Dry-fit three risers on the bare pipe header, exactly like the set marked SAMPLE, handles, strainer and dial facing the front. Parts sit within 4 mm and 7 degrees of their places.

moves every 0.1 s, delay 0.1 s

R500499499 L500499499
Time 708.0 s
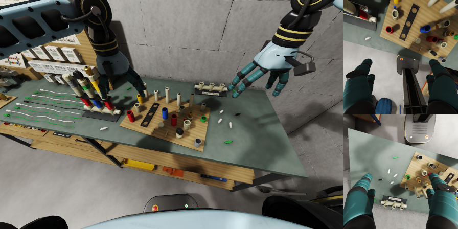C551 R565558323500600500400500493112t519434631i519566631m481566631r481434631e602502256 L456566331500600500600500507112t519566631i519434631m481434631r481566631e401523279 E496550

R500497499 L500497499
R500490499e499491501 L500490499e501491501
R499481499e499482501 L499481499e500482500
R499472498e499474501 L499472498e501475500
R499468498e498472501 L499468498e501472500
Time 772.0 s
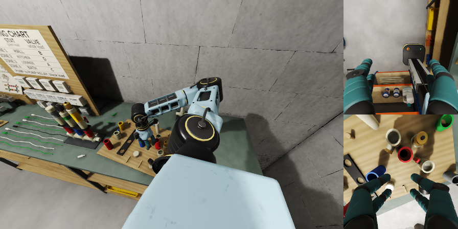C543 R465637339500600500574500433040t519472631i519528631m481528631r481472631e538561349 L424567182500600500527500596112t519566631i519434631m481434631r481566631e446540114 E426543

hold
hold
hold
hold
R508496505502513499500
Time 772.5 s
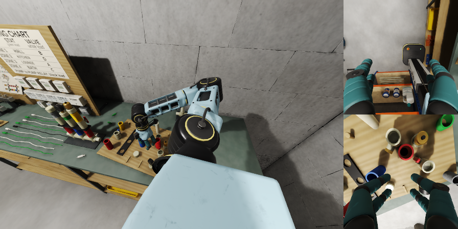C543 R465637339500600500574500433040t519472631i519528631m481528631r481472631e538561349 L424567182500600500527500596112t519566631i519434631m481434631r481566631e446540114 E426543

R515493511504526498500
R521491515506536498500
R524491517507540497500e520507489
R523493516507541497500e516505491
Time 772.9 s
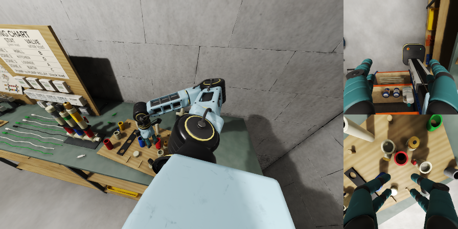C543 R469636342502600503557502418040t519472631i519528631m481528631r481472631e542562347 L424567182500600500527500596112t519566631i519434631m481434631r481566631e446540114 E426543

R521496515507540497500e511504493
R517505512506532498500e506501496
R513511510504521498500e503501498
R508511505502511499500
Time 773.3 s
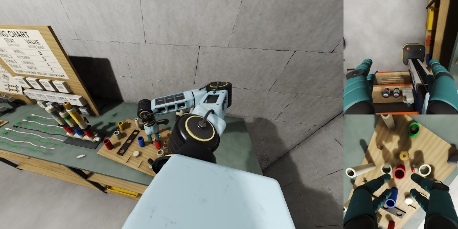C543 R476634348507599509515508401040t519472631i519528631m481528631r481472631e546563345 L424567182500600500527500596112t519566631i519434631m481434631r481566631e445540114 E426543

hold
hold
hold
hold
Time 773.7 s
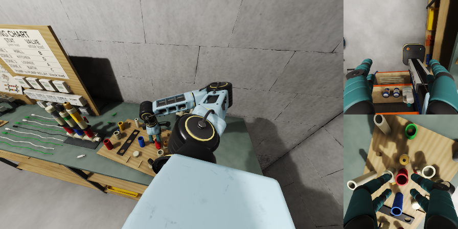C543 R478637349509599510505509401040t519472631i519528631m481528631r481472631e546563344 L424567182500600500527500596112t519566631i519434631m481434631r481566631e445540114 E426543

R502509500t500504500i500495500m500496500r500505500
R503519501e493492505
R504526501t500504500m500496500r500505500e488487508
R503525501501499500500t500501500i500499500m500499500r500502500e486487509
R501517500t500504499i500494499m500494499r500507498
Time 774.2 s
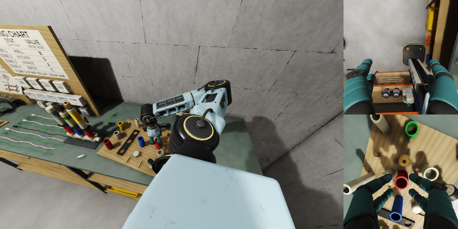C543 R478642350510599510506509401032t519476631i519524631m481525631r481476631e545561346 L424567182500600500527500596112t519566631i519434631m481434631r481566631e445540114 E426543

R501508499t500502500i500498500m500498500r500501500
R501502499t500503500i500495499m500495499r500506499
Rt500503501i500497501m500497501r500503501
Rt500504501i500496501m500497501
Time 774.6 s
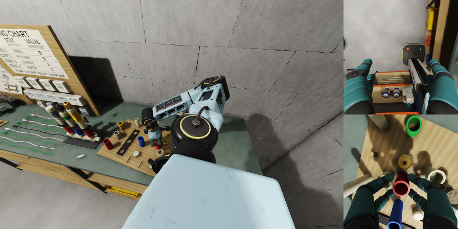C543 R478647350509599511506510401026t519479631i519521630m481521630r481480630e542559347 L424567182500600500527500596112t519566631i519434631m481434631r481566631e446540114 E426543

Rt500504501i500497501m500497501r500503501
Rt500505500i500495500m500496500r500504500
Rt500506500i500495500m500495500r500505500
Rt500506500i500495500m500495500r500505500
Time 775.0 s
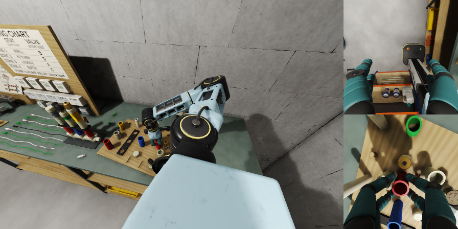C543 R478647350509599511506510401017t519483632i519517631m481518631r481484631e542559347 L424567182500600500527500596112t519566631i519434631m481434631r481566631e445540114 E426543

Rt500504500i500497500m500498500r500505500
Rt500504498i500494498m500494498r500506498
Rt500507496i500487494m500488495r500511495
Rt500510494i500482491m500483492r500516492
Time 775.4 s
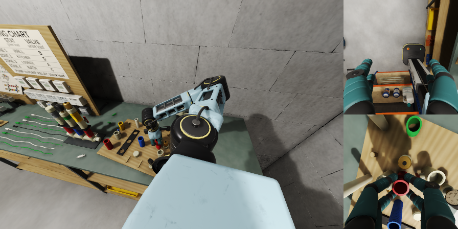C543 R478647350509599511506510401011t519487632i519515632m481516632r481487632e542559347 L424567182500600500527500596112t519566631i519434631m481434631r481566631e445540115 E426543

R501498499t500509496r500515493
R501488499i500486494
R501477499m500486494
R501470500
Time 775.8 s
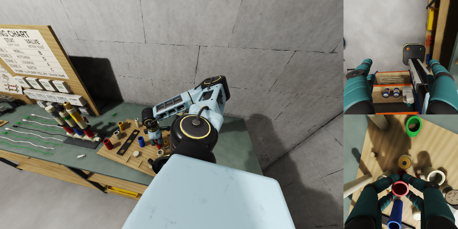C543 R478646350509599511506510401004t520490629i519511630m481513630r481488631e543559347 L424567182500600500527500596112t519566631i519434631m481434631r481566631e446540114 E426543

R501470499
R501478499
hold
R500496500
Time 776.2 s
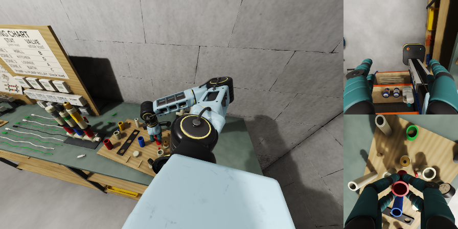C543 R478636350509599511506510401004t520491629i519511630m481513630r481488631e546559345 L424567182500600500527500596112t519566631i519434631m481434631r481566631e445540115 E426543

hold
hold
hold
hold
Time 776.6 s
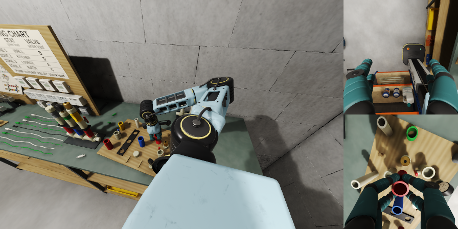C543 R478635350509599511506510401004t520491629i519511630m481513630r481488631e546559345 L424567182500600500527500596112t519566631i519434631m481434631r481566631e445540114 E426543

R501484499e505505496
R502468501
R508455511
R516453523500498500500
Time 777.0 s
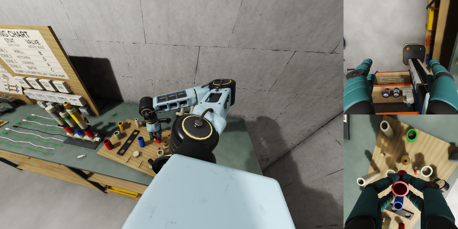C543 R478630350509599511506510401004t520491629i519511630m481513630r481488631e548560344 L424567182500600500527500596112t519566631i519434631m481434631r481566631e446540114 E426543

R526461538499497501500
R533471548499495501500e524504480
R538480555499495501500e520504482
R540483558500494501500e514503486
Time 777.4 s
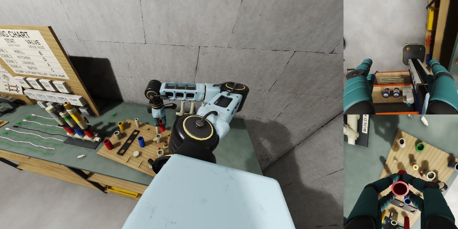C543 R486617363507599510510509401004t520491629i519511630m481513630r481488631e555561338 L424567182500600500527500596112t519566631i519434631m481434631r481566631e445540115 E426543

R541484558500494500500e510501490
R541483558500494500500e506501494
R542483556500495501500
R544483555500495501500
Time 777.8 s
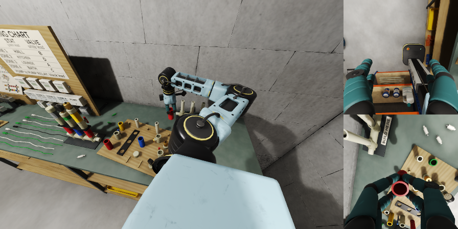C543 R498613380506599509516508402004t520491629i519511630m481513630r481488631e559562334 L424567182500600500527500596112t519566631i519434631m481434631r481566631e445540114 E426543

R547483552501494501500
R551482548501494500500e500497500
R555482543501494500500e500498500
R559483537501494500500e500496501
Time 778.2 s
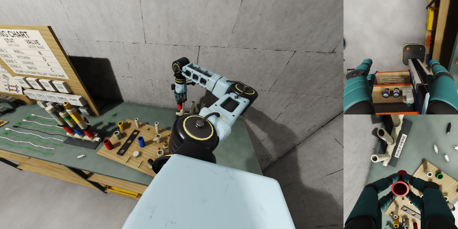C543 R515606399504600508523507403004t520491629i519511630m481513630r481488631e559561334 L424567182500600500527500596112t519566631i519434631m481434631r481566631e445540114 E426543

R563483531501494501500e502495499
R566483525501494501500e503493498
R568484519501495500500e503494498
R567487515501495500500
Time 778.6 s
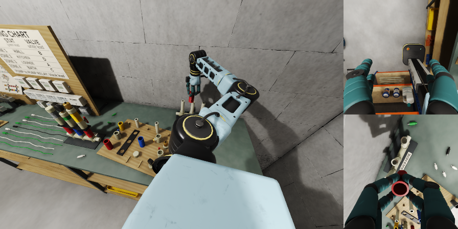C543 R535601410501600508530507405004t520491629i519511630m481513630r481488631e559559334 L424567182500600500527500596112t519566631i519434631m481434631r481566631e445540114 E426543

R556498510
R541508507501497500500
R524511503
hold
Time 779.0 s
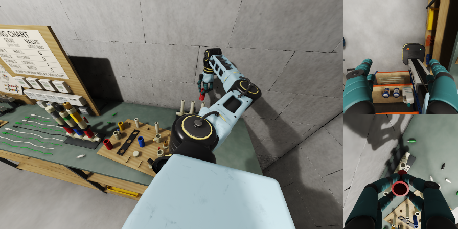C543 R553600414500600508534508406004t520491629i519511630m481513630r481488631e560557334 L424567182500600500527500596112t519566631i519434631m481434631r481566631e445540114 E426543

hold
R501500499500500499500
R500499499
hold
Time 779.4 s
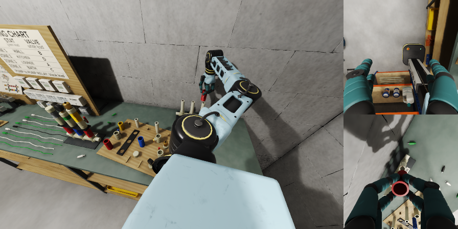C543 R555602414500600508534508406004t520491629i519511630m481513630r481488631e560558334 L424567182500600500527500596112t519566631i519434631m481434631r481566631e445540114 E426543

hold
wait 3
R504504501
R508510503501500500500
R509512503
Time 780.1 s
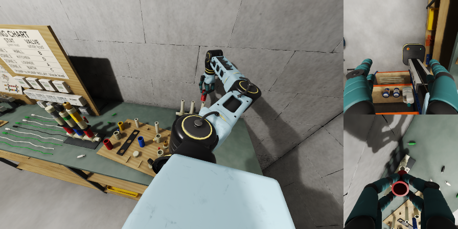C543 R555602414501600508534508406004t520491629i519511630m481513630r481488631e560558334 L424567182500600500527500596112t519566631i519434631m481434631r481566631e445540114 E426543

R506511501
R503509500
R501509499
R500508499
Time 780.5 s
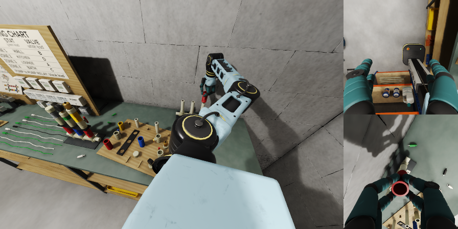C543 R557606415501600509534508406004t520491629i519511630m481513630r481488631e559559334 L424567182500600500527500596112t519566631i519434631m481434631r481566631e445540114 E426543

R500509498
R500510499
R500511499
R500508499
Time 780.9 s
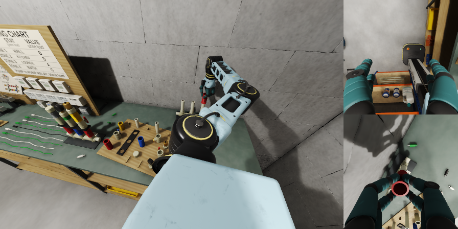C543 R557609415501600509534508406004t520491629i519511630m481513630r481488631e560560334 L424567182500600500527500596112t519566631i519434631m481434631r481566631e445540114 E426543

hold
hold
hold
R500510498e500507499
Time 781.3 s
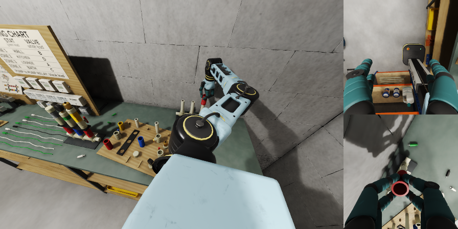C543 R557612415501600509534508406004t520491629i519511630m481513630r481488631e560560334 L424567182500600500527500596112t519566631i519434631m481434631r481566631e445540114 E426543

R500521498e499511500
R500531499e498513500
R500533499e498511500
R500534499e497512502
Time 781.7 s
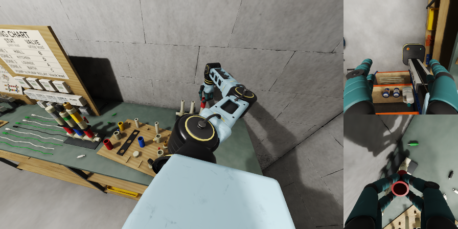C543 R557619415501600509534508406004t520491629i519511630m481513630r481488631e559563334 L424567182500600500527500596112t519566631i519434631m481434631r481566631e445540114 E426543

R500533499e496513502
R500532499
R500529499
R500520498
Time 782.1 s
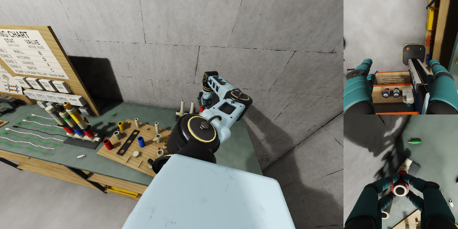C543 R557631415501600509534508406004t520491629i519511630m481513630r481488631e558568334 L424567182500600500527500596112t519566631i519434631m481434631r481566631e445540114 E426543

hold
hold
hold
hold
Rt499505498i500489495m500488495r500512494
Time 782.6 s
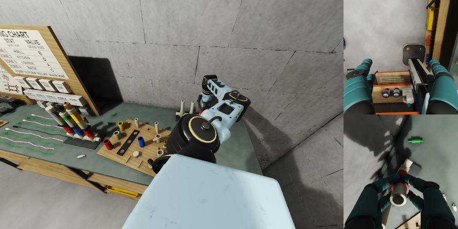C543 R557635415501600509534508406004t520491629i519511630m481513630r481488631e557569334 L424567182500600500527500596112t519566631i519434631m481434631r481566631e445540114 E426543

Rt499498500i500498498m500496498r500504497
Rt499491501i500507501m500505500r500494500
Rt499489502i500511502m500508501r500491501
Rt499489501i500511502m500509501r500491501
hold
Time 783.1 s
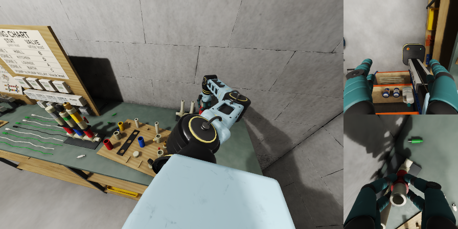C543 R557635415501600509534508406016t519483630i519516630m481517630r481483631e557569334 L424567182500600500527500596112t519566631i519434631m481434631r481566631e445540114 E426543

Rt500498500i500503500m500503500r500498500
hold
Rm500499500
Ri500499500
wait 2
R500484499
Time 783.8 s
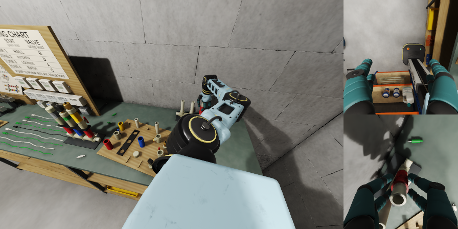C543 R557635415501600509534508406027t519478631i519522631m481521631r481478631e557569334 L424567182500600500527500596112t519566631i519434631m481434631r481566631e445540114 E426543

R500468499
R498450498
R492443496t500494500i500507500m500506500r500494500e506484499
R474454490499500500500m500507500
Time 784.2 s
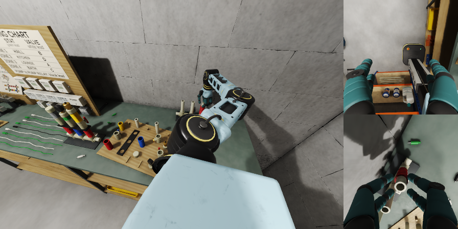C543 R557624415501600509534508406027t519478631i519521631m481521631r481478631e559566333 L424567182500600500527500596112t519566631i519434631m481434631r481566631e445540114 E426543

R455474483
R442493477498501500500
R437504473
R436509470e501507498
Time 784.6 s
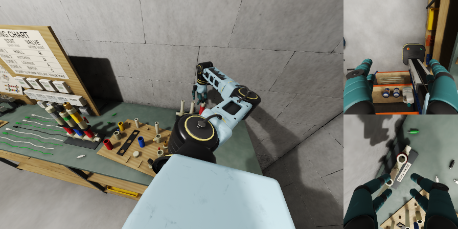C543 R542616410501600508534507406040t519472631i519528631m481528631r481472631e561563331 L424567182500600500527500596112t519566631i519434631m481434631r481566631e445540114 E426543

R437510467498500501500e499508500
R438511464e498507501
R439511462497501501500e496503504
R440511461e494503506
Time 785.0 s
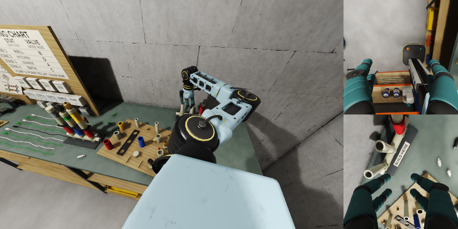C543 R521619399501600507534506406040t519472631i519528631m481528631r481472631e562565331 L424567182500600500527500596112t519566631i519434631m481434631r481566631e445540114 E426543

R441511460497501501500e492503508
R441510459e489503511
R441510459498500501500e486501514
R441511459498500501500e483499517
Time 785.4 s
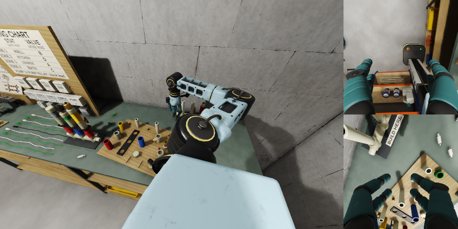C543 R502623386501600505533504406040t519472631i519528631m481528631r481472631e559566333 L424567182500600500527500596112t519566631i519434631m481434631r481566631e445540114 E426543

R441511459498501501500e479497520
R442511458497501501500e473496523
R442510458e467495525
R442510459e462493526
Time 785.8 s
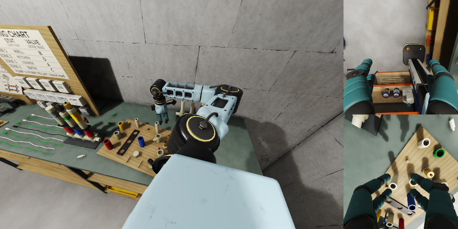C543 R482626373501600503532502405040t519472631i519528631m481528631r481472631e552565340 L424567182500600500527500596112t519566631i519434631m481434631r481566631e445540114 E426543

R442511459498501501500
R442512459
R444513460498501502500
R456518468
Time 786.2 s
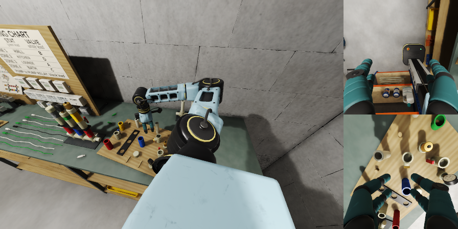C543 R462630360501600501531501405040t519472631i519528631m481528631r481472631e539561349 L424567182500600500527500596112t519566631i519434631m481434631r481566631e445540114 E426543

R470522477
R485519487499500501500
hold
hold
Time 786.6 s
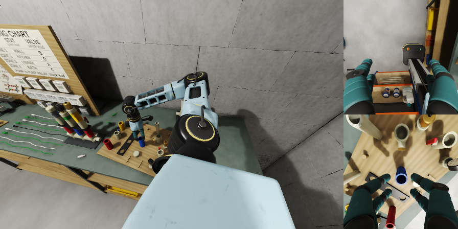C543 R453637352501600500531500405040t519472631i519528631m481528631r481472631e526558354 L424567182500600500527500596112t519566631i519434631m481434631r481566631e446540114 E426543

R500500499
hold
hold
R500509499t500505500i500495500m500495500r500505500
R500518499
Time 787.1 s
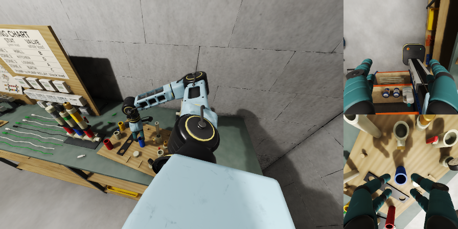C543 R452638352500600500531500405040t519472631i519528631m481528631r481472631e525558354 L424567182500600500527500596112t519566631i519434631m481434631r481566631e446540114 E426543

R500525499t500505500i500495500r500505500
R501525499t500502500
R501517499t500505499i500492498m500492498r500508498
R501508499500500500500t500502499i500496499m500497499r500504499
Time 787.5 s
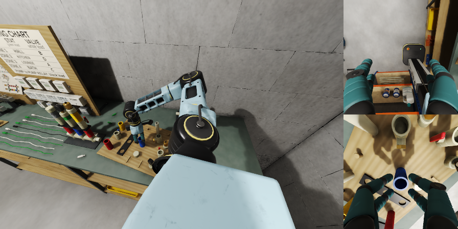C543 R452645352500600500531500405030t519477631i519523631m481524631r481477631e521557354 L424567182500600500527500596112t519566631i519434631m481434631r481566631e446540114 E426543

R501502499t500500501i500500501m500500501r500499500
Rt500503501i500497501m500498501r500503501
Rm500497501
Rt500506500i500495500m500496500
